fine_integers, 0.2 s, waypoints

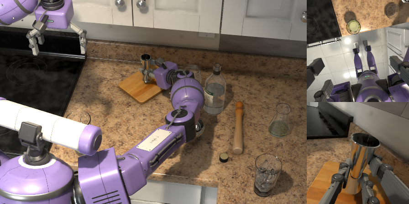R 875 -160 104, 59 74 -33, 79 -61 4, 28. L 413 11 551, 0 0 -100, 0 -100 0, 128. Camera -739 -474 1521, 70 12 -70, 16 -99 -1
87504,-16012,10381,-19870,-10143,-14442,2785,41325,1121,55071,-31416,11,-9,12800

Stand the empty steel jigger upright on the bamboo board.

87507,-16005,8981,-19931,-9869,-14270,1848,41302,1112,55067,-31419,11,-2,12800
